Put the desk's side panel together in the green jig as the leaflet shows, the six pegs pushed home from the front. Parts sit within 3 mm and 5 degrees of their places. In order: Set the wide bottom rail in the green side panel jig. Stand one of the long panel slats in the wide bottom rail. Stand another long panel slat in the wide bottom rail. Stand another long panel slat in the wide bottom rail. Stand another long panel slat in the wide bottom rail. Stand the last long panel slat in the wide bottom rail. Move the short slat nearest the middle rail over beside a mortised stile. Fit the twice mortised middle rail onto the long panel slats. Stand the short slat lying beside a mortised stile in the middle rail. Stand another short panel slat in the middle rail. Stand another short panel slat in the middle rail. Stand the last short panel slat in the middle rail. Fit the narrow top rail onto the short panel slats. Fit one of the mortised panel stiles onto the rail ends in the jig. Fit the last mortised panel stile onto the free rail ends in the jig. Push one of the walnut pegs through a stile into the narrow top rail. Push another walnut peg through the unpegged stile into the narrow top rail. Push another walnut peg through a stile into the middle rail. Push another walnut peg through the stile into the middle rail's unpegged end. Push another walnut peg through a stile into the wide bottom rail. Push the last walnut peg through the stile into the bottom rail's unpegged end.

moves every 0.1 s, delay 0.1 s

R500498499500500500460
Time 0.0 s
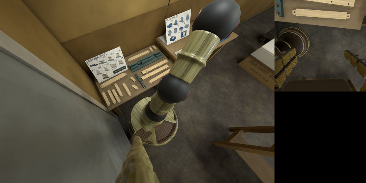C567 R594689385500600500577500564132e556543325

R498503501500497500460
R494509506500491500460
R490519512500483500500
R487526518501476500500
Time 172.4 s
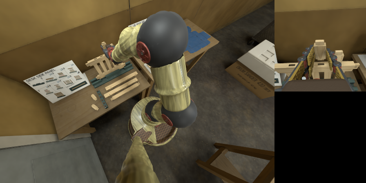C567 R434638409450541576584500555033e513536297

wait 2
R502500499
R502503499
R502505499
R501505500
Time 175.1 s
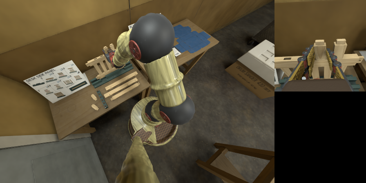C567 R434649409451541577584500554033e509540303

hold
hold
hold
hold
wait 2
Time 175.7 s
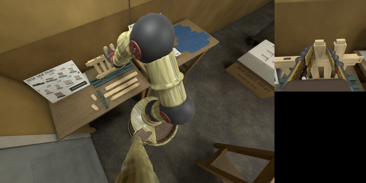C567 R434649409451541577584500554043e509540302

hold
R503496496
R507491490
R508489480498499500500
R504494468493498499500
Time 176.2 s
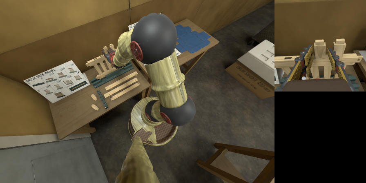C567 R435647407451541577584500554043e511539300

R493508462486496497500
R477526461480493494500
R470535467479492492500
R475529476483494492500
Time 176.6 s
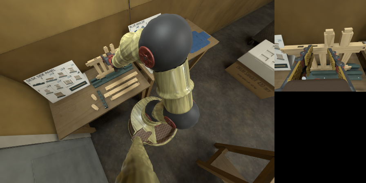C567 R431651394449555566581506558043e513536295

R484520482488496493500
R487515483490496494500
R487515483491496494500
R486514485492497495500
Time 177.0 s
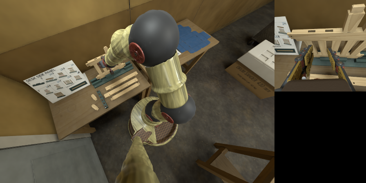C567 R424661384452572550578509562043e509536298

R488512487493498496500
R491508490495498496500
R493506491495498497500
R494506492496499497500
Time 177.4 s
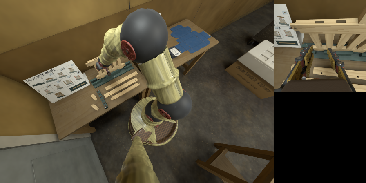C567 R419667380456580541577509563043e504537301

R494506493496499497500
R494507492496499497500
R494507491496499497500
R494507492496499497500
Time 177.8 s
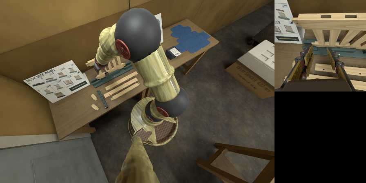C567 R416670377459584536576509564043e500538303

R495506493496499497500
R495507492496499497500
R490512488494498494500
R479525476488497488500
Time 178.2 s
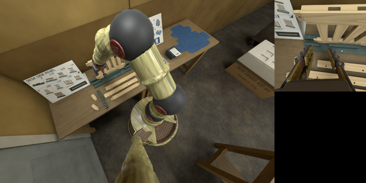C567 R414673374463587531576509564043e497539305

R469537466483496482500
R464543462481495480500
R464543461481495480500
R466542460480495480500
